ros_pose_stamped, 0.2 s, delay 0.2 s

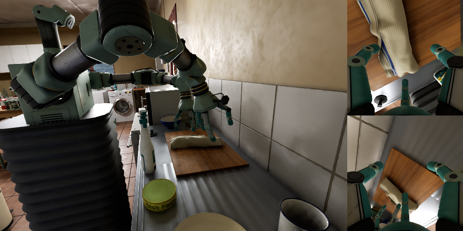R 594 -265 183, 34 -5 -94, -93 12 -34, 104, tips 0 -60 146, 52 30 147, -52 30 146. L 571 -25 113, 0 -21 -98, -3 -98 21, 120, tips 0 68 147, 59 -34 147, -59 -34 147. Base. Camera 316 -786 407, 22 94 -27, 97 -24 -7
right_pose: {position: {x: 0.5937, y: -0.2647, z: 0.1834}, orientation: {x: -0.648, y: 0.741, z: -0.132, w: 0.115}}
right_gripper: {position: 0.1039}
right_thumb: {thumb_x: 0.0000, thumb_y: -0.0597, thumb_z: 0.1465}
right_index: {index_x: 0.0523, index_y: 0.0303, index_z: 0.1467}
right_middle: {middle_x: -0.0519, middle_y: 0.0296, middle_z: 0.1463}
left_pose: {position: {x: 0.5714, y: -0.0252, z: 0.1133}, orientation: {x: 0.994, y: -0.013, z: 0.003, w: 0.104}}
left_gripper: {position: 0.1197}
left_thumb: {thumb_x: 0.0000, thumb_y: 0.0679, thumb_z: 0.1466}
left_index: {index_x: 0.0587, index_y: -0.0337, index_z: 0.1469}
left_middle: {middle_x: -0.0589, middle_y: -0.0340, middle_z: 0.1466}
base: {forward: 0.0000, left: 0.0000, turn_left: 0.000}

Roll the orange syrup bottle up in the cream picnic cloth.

right_pose: {position: {x: 0.5938, y: -0.2648, z: 0.1834}, orientation: {x: -0.648, y: 0.741, z: -0.131, w: 0.116}}
right_gripper: {position: 0.1046}
right_index: {index_x: 0.0527, index_y: 0.0304, index_z: 0.1462}
right_middle: {middle_x: -0.0520, middle_y: 0.0301, middle_z: 0.1461}
left_pose: {position: {x: 0.5748, y: -0.0312, z: 0.1139}, orientation: {x: 0.993, y: -0.063, z: -0.005, w: 0.104}}
left_gripper: {position: 0.1199}
left_thumb: {thumb_x: 0.0000, thumb_y: 0.0683, thumb_z: 0.1466}
left_index: {index_x: 0.0591, index_y: -0.0338, index_z: 0.1469}
left_middle: {middle_x: -0.0590, middle_y: -0.0344, middle_z: 0.1470}
base: {forward: -0.0001, left: -0.0001, turn_left: 0.000}
